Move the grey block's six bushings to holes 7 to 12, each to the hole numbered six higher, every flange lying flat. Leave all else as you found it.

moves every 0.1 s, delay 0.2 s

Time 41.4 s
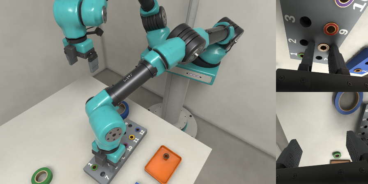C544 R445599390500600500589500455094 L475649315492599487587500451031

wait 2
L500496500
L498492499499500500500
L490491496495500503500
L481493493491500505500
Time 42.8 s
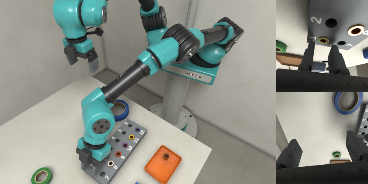C544 R446599390500600500589500455094 L460646310480591464587500452031

L501503500
L501505501
L500505501
L500503500
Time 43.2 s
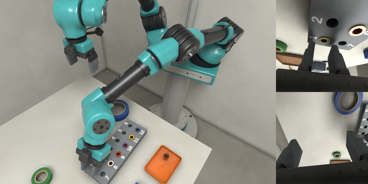C544 R446599390500600500589500455094 L460646310480591463587500452031

hold
L500500500500500500469
hold
hold
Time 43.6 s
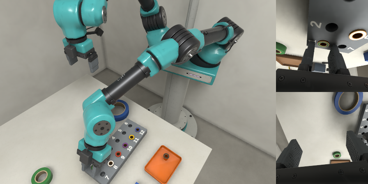C544 R446599390500600500589500455094 L460648310480591463587500452031

hold
hold
hold
L500496500
L500491500
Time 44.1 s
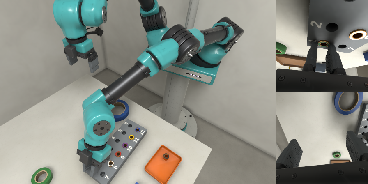C544 R446599390500600500589500455094 L460647310480591463588500452021

L500486500
L501485499
L509489494
L517496489
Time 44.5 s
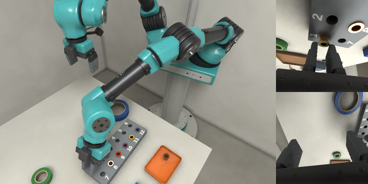C544 R446599390500600500589500455094 L460643310480591463587500452021

L518501488
L514503490
L508503495
L503501498
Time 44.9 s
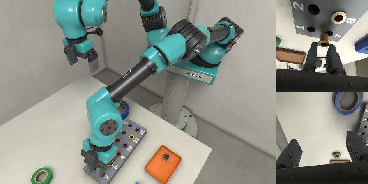C544 R446599390500600500589500455094 L467642306479591463587500452021

hold
hold
L500501500
L500503499
L500505499
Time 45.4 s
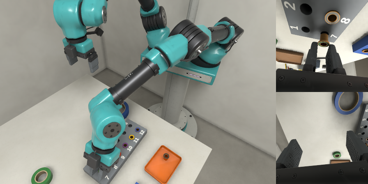C544 R446599390500600500589500455094 L468642305480591463587500452021

L500505500
hold
L500502500
hold
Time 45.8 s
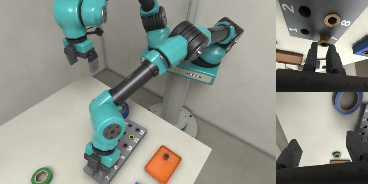C544 R446599390500600500589500455094 L468644305480591463587500452021

hold
L500505500
L500509500
L500508500
L500505500
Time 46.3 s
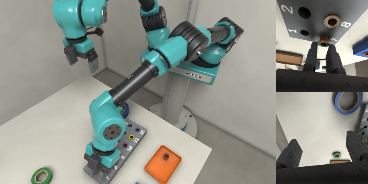C544 R446599390500600500589500455094 L468645305480591463587500452021

L500503500
L500501500499500500510
hold
L500501500500500500500
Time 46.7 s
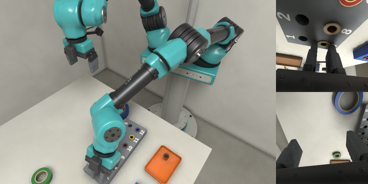C544 R446599390500600500589500455094 L468647305480591464588500452021

hold
L500500500
hold
hold
